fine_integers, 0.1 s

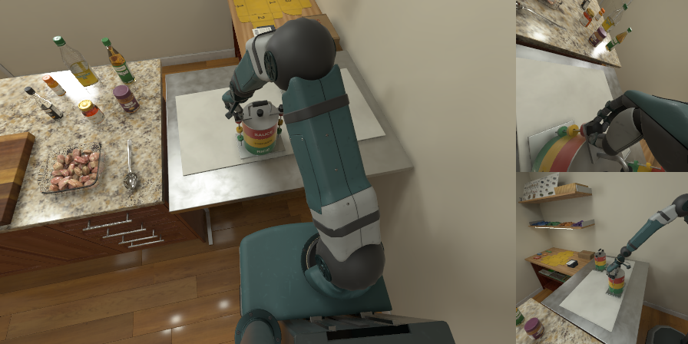R 628 195 232, 2 -25 -97, 78 61 -14, 15, tips 17 31 124, 24 63 125, 6 59 124. Base. Head -4 62. Camera 5 166 934, 46 -3 -89, -7 -100 0
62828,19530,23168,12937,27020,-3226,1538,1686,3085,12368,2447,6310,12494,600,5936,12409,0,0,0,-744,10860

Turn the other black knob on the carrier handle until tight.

62609,19855,23037,15180,26951,-2915,24,1986,6885,10468,2047,4210,11694,500,4536,11709,0,0,0,-737,10852
